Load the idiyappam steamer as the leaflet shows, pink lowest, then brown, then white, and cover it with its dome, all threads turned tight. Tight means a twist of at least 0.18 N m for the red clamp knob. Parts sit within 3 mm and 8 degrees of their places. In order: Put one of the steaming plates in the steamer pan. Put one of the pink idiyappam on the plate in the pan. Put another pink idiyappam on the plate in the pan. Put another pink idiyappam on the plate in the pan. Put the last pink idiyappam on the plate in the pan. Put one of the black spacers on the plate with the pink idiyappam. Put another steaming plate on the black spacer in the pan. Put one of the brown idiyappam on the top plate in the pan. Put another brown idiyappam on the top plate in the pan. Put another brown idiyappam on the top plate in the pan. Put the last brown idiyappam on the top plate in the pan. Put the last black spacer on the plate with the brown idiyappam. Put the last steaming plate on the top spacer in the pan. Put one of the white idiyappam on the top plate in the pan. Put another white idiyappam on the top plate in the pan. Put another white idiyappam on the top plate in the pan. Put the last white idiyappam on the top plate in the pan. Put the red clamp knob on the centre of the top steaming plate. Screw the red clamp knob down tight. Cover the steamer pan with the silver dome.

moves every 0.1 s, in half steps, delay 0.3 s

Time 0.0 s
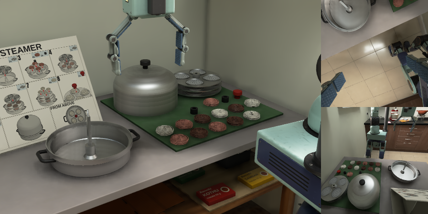C523 R491576489500600500591500542138e574480480

hold
R500504500
R500514500e500514500
R500530500e500532500
R500542500e500542500
R500550500e497542501
R500550500e497542501
R500546500e499542502
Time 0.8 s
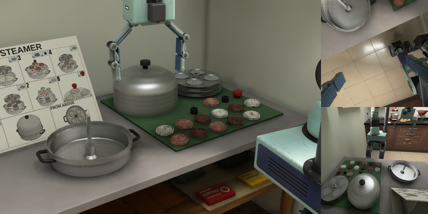C523 R491581489500600500591499542138e574484480

R500542500e500542500
R500540500e501542498
R500540500e501542498
R500540500e502542501
R500540500e502540501
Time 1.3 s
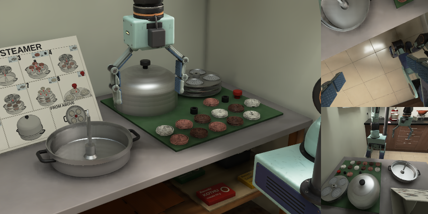C523 R491594489500600500591499542138e574495481

R500540500e500540500
R500538500e501540498
R500530500e504540498
R500516500e504526498
R500504500
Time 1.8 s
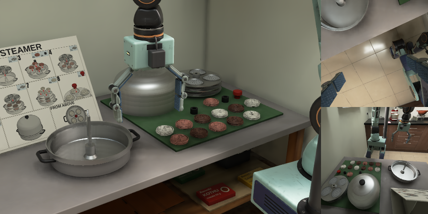C523 R491605489500600500591500542138e574507481

hold
hold
hold
hold
B503500506
B510500521
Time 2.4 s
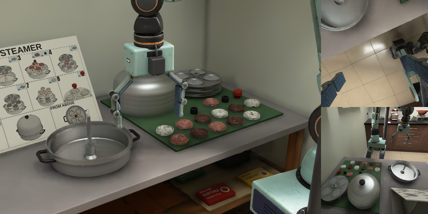C523 R491608489500600500591500542138e574512480

B519500539
B525500550
B525500551
B520500541
B510500523
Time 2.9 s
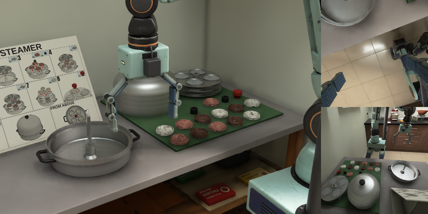C523 R487608485500600501587500549138e571512483

hold
hold
hold
hold
hold
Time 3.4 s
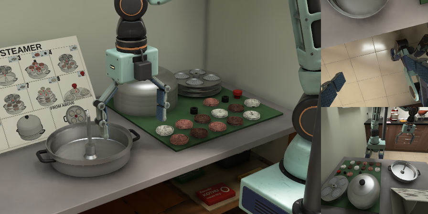C523 R482608480500600501581499558138e565512487

R507500528501500501460
R516502557503502503460
R525502584504502504460
R527502599506502502460
R531502607504502501460
R532502606504504501460
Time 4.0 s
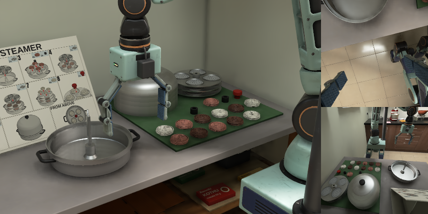C523 R484608486499600501582500558127e568512487

R532502606506504502461
R529500606506502502500
R530502607506502502500
R530502607506502502500
R532502606506502502500
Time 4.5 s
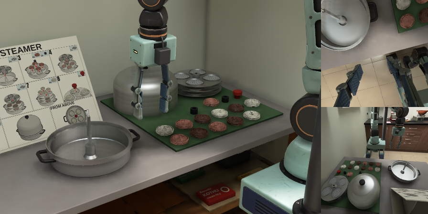C523 R492609511497600505583500556063e574511487

R532502609506502502500
R530502607506502502500
R529502606506502502500
R530502607506502502500
R530502607507504504500
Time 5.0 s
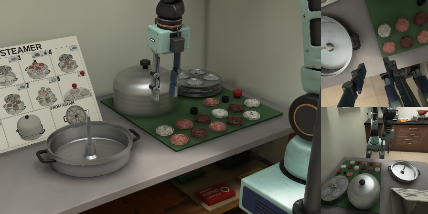C523 R501609543494599509584500554046e574511491

R530502607507504504500
R530502607506502502500
R529502606506502502500
R530502607506502502500
R532502606506502502500
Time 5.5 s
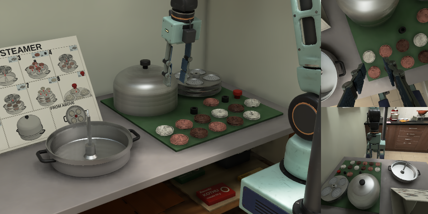C523 R510610573492599514585500552046e571513501

R532502606506502502500
R532502609507502504500
R530502607507502504500
R530502607506504502500
R530502607506504502500
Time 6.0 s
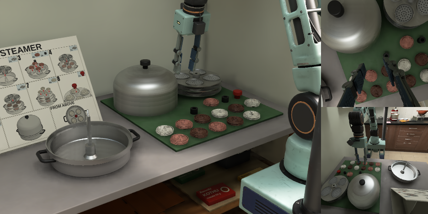C523 R518610602490598517586500551046e568519516

R532508606507502504500
R530512604507502504500
R530518604506502502500
R527526602506502502500
R522528587507502504500
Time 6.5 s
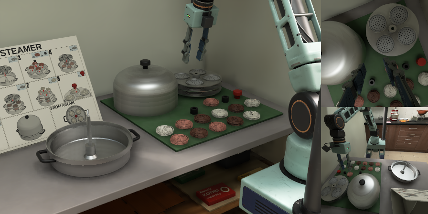C523 R527611631488597522587500549046e567529535

R517524566507502504500
R511512536
hold
hold
hold
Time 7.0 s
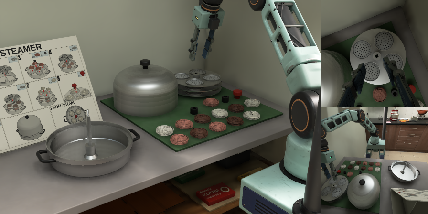C523 R534617655486596526588500547046e568547552

R492526509
R487552518500502500500
R487566518
R492556512
R496544504
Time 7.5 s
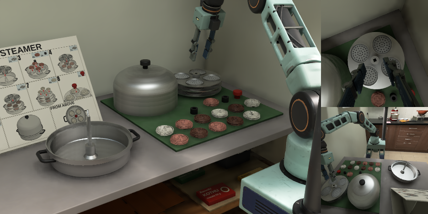C523 R534619657485595527588500547046e567549554

R499532501
R500520500
R500512500
R500506500
hold
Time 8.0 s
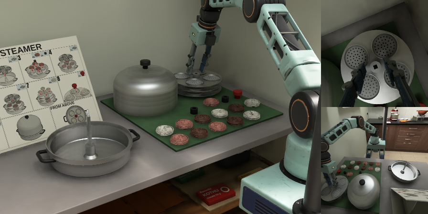C523 R532633660486595527589500547046e566555557

hold
R500500500501500501473
hold
hold
hold
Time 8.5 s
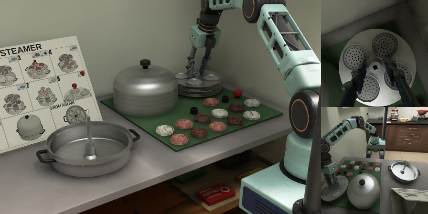C523 R532635660486595527589500547046e566555558

hold
hold
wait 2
R500474500
R500446497
R494416489
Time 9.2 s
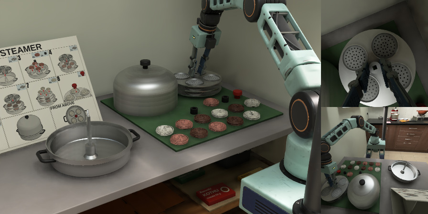C523 R532635660485595528589500546027e566555557

R487406475
R478408456499502499500
R470418441
R462442426500502500500
R458460415500502500500
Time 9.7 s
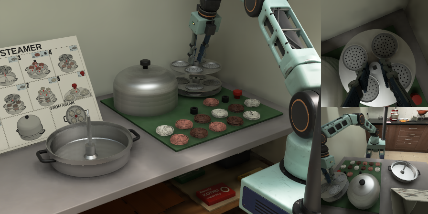C523 R531620657485595528589500546027e566549554

R453472408500502500500
R452478407499502499500
R452486407
R452490407497502500500
R453494405
